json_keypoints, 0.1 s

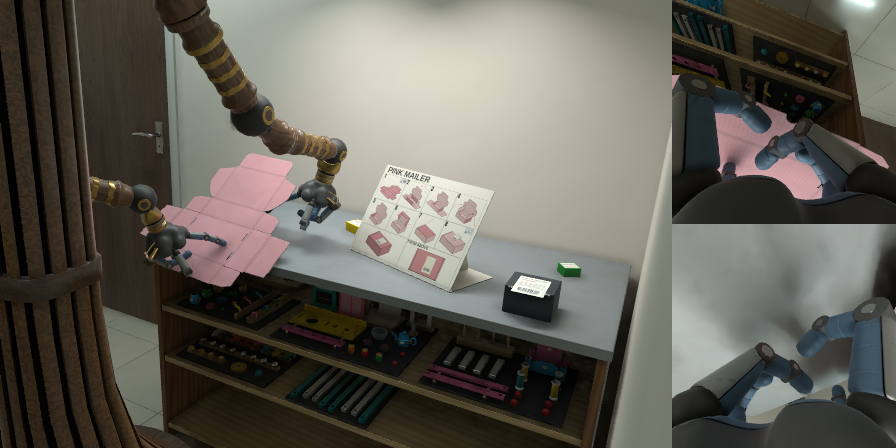R 735 -206 865, -9 29 -95, -28 91 31, 86, tips 0 35 122, 34 0 132, 0 140 161, -34 0 132. L 415 24 771, 45 -10 -89, -77 45 -45, 87, tips 0 -34 122, 34 0 132, 0 -141 160, -34 0 132. Base. Camera -820 -1173 1447, 84 46 -29, 49 -87 4
{"right": {"points": [746.1, -241.1, 978.8, 750.0, -254.0, 848.4, 720.4, -157.8, 880.8], "thumb": [0.0, 34.6, 121.9], "index": [34.0, 0.1, 132.4], "middle": [0.4, 140.0, 160.5], "ring": [-34.5, -0.1, 132.1]}, "left": {"points": [361.0, 35.9, 877.3, 373.6, 47.9, 747.0, 456.5, -0.8, 794.7], "thumb": [0.0, -34.5, 121.8], "index": [34.0, 0.2, 132.2], "middle": [0.2, -141.4, 159.6], "ring": [-34.4, 0.2, 132.0]}, "base": [0.0, 0.0, 0.000]}

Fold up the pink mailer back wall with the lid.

{"right": {"points": [746.0, -241.3, 978.9, 750.2, -254.5, 848.3, 720.3, -157.5, 881.1], "thumb": [0.0, 34.8, 122.6], "index": [34.0, 0.0, 132.3], "middle": [0.7, 140.5, 160.5], "ring": [-33.8, -0.1, 132.3]}, "left": {"points": [375.6, 34.7, 899.2, 362.5, 48.2, 768.8, 454.0, -1.6, 799.7], "thumb": [0.0, -34.6, 122.4], "index": [34.1, 0.0, 132.5], "middle": [-1.3, -142.3, 159.2], "ring": [-34.5, 0.2, 132.2]}, "base": [-0.1, -0.1, 0.000]}
